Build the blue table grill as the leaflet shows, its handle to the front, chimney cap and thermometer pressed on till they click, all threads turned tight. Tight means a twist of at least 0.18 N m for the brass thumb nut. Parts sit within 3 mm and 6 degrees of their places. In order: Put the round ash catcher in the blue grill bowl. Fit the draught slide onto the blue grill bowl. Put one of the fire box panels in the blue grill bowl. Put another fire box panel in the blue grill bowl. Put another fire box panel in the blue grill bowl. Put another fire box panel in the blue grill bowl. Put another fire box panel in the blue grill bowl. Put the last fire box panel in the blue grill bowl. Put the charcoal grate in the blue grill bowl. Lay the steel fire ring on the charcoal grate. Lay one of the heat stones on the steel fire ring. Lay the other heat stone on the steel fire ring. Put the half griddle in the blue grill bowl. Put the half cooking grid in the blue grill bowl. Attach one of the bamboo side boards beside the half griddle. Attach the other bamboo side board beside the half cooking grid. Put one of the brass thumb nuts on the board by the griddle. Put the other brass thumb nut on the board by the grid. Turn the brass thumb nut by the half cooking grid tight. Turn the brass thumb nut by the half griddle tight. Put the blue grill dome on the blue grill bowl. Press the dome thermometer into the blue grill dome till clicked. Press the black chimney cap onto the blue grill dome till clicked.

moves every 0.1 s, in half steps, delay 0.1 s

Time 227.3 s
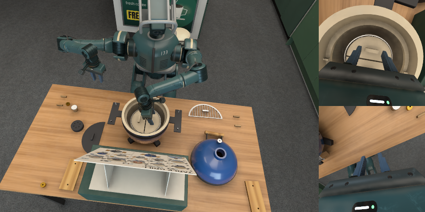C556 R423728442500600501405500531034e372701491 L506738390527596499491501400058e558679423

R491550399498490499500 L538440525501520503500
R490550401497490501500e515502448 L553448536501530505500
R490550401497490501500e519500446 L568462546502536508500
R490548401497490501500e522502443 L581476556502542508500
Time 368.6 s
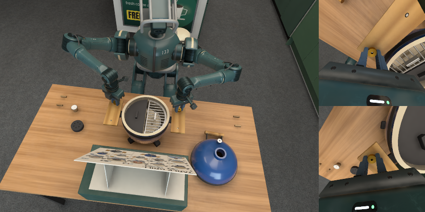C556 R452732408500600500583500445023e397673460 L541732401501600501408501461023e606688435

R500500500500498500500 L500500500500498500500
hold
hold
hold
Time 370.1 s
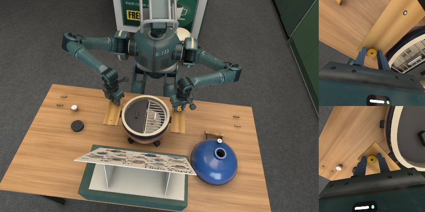C556 R452732409500600500580500440038e397673460 L541732401501600501406501467038e606688435

hold
hold
R500492500 L500494500
R500484500 L500486500
R500472500 L500474500
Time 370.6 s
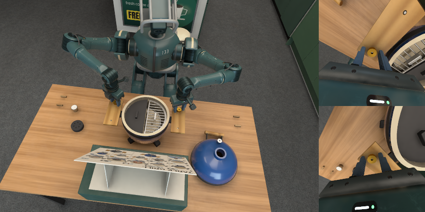C556 R452731408500600500580500440038e397673460 L541732401501600501406501467038e606688435

R499462502500496500500 L501464498
R496460507500486500500 L511464490498502499500
R492466514500474500500 L523470477496502500500
R488480521500456500500 L543484456494504499500
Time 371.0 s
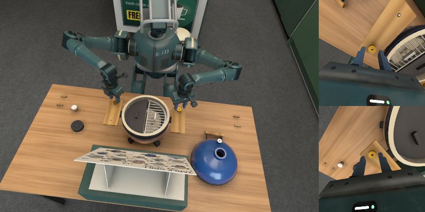C556 R451723410500600500584500446038e397671462 L543724399501600500405501468038e606685436

R486492527500442500500 L559498437492508498540
R481498531500434500500e476514521 L570508426490510497540
R480500533500430500500e475514522 L578514421489510496540
R482500534499428502500e475518522 L579514419488508497535
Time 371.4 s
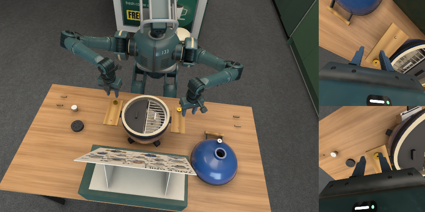C556 R448721415500600500598500482038e393673465 L554724388502600495404500473049e609687437

R480502533499426502500e476520521 L581516416488508497500
R480502533502428501500 L580516418488510497500
R479502534502428501500 L578514417488510497500
R482502534500430500500 L577514418488510497500
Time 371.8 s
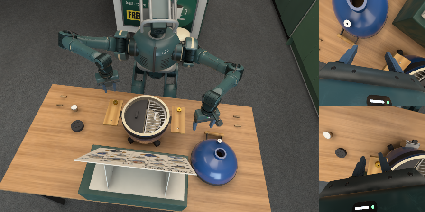C556 R444721422500600500593500536038e387678470 L572727370503599487402500479084e611690437

R482500534500430500500 L575514419486510496500
R480500533501428503500e483514525 L570512423488510497500
R480502533501426503500 L562510432489508498500
R482500534500428500500 L546508451491506499500
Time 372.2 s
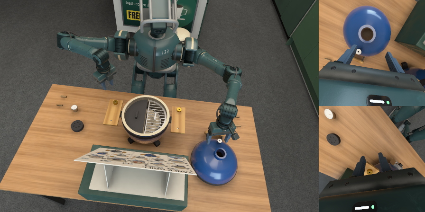C556 R440721430500600499561500579038e382682475 L589730352503598479401500487084e608693434

R481500535500428500500 L529504468
R479502534502430501500 L509500485
R480502533502428501500 L500500496498500499500
R480500533500428500500
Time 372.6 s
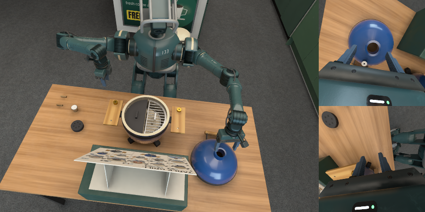C556 R436722437501600500510500599038e378688481 L596731345502597475401500490084e604694431

R482500534499430502500e487518529 L500500500
R482502534501428503500e490514529
R481500531502428501500e490516529
R480500533502428501500
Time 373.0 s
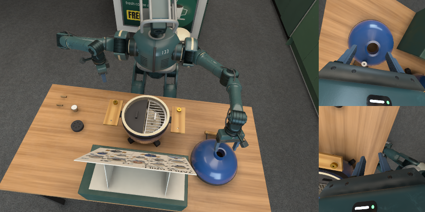C556 R432722445500600500456500590038e375692487 L596732345503597474401500490084e604694432

R480500533499428502500
R483502532499432502500
R485502528502440501500
R488500521502456501500
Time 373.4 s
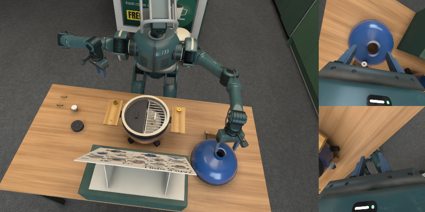C556 R428722452500600499416501555038e373697494 L596731345503597474401500490084e604694432

R493500512500474500500
R497500505500488500500
R499500502502496501500
hold
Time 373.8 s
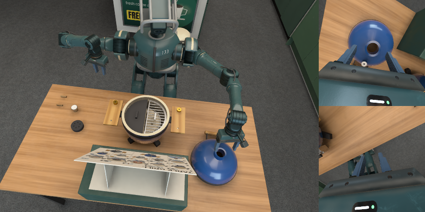C556 R426722455500600500406501534038e372699497 L596731345503597474401500490084e604694432

R500500500500500500500
L500502500
L498510499
L496524500
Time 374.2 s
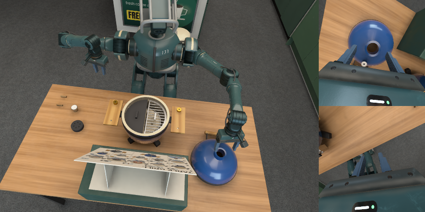C556 R426722455500600500406500533038e372699497 L595732345503597474401500490084e604695432

L494540499500498500500
L494550499e510514506
L497552498
L498548499
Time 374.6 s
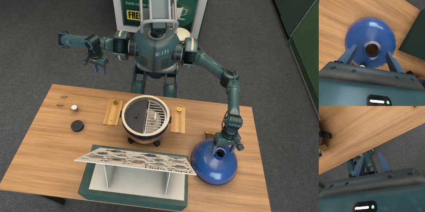C556 R426722455500600500406500533038e372699497 L594741345503597474401500489084e606697432

L500538500
L500522500
L500510500
hold
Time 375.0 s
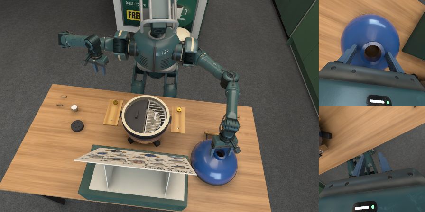C556 R426722455500600500406500533038e372699497 L594748345503597474401500489084e607700432

hold
L500500500500500500460
L500500500500500500460
L500500500500500500460
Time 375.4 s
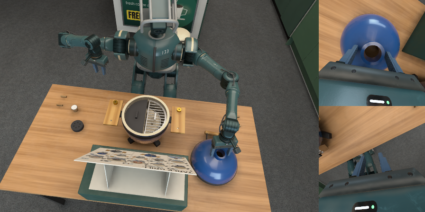C556 R426722455500600500406500533038e372699497 L594748345503597474401500489075e607700432

L500500500500500500460
L500502500500500500460
L503502499500500500490
L503502499500500500490
L503502499500500500490
R501500498
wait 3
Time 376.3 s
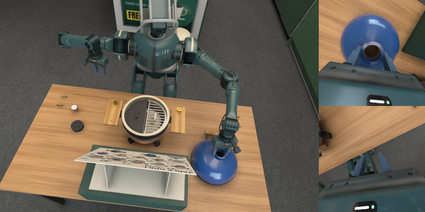C556 R426722455500600500406500533038e372699497 L594748345503597474401500489059e607700432

hold
L503498499
L503492499
L502478501
L502460501
L496428502
L485396505
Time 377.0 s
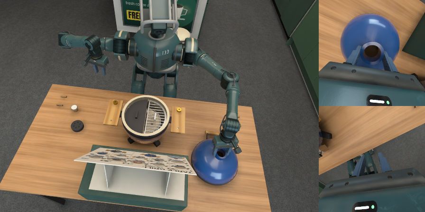C556 R426722454500600500406500533038e372699496 L595744345504597476401501489059e606698432

L475360511495500501500
L475356515
L474360517
L469368516
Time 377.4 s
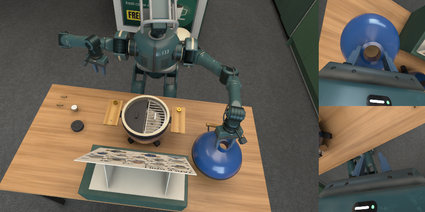C556 R426722454500600500406500533038e372699496 L591722347503597476401500488059e602690431

L463374519
L452382525
L440394534496500500500
L428402538496498500500
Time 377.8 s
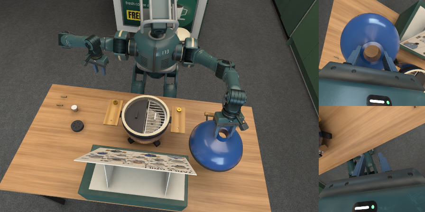C556 R426722454500600500406500533038e372699497 L582699350503597475401500488059e593679431

L421414541
L419426542
L418444544
L418460546497500501500
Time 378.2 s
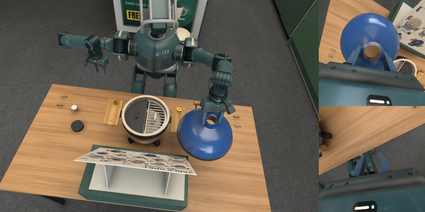C556 R426722454500600500406500533038e372699497 L565685358504597475401500487059e586671432

L416476547
L406486551497500501500e489488507
L398490553e481478512
L394494555500500500500e469474512
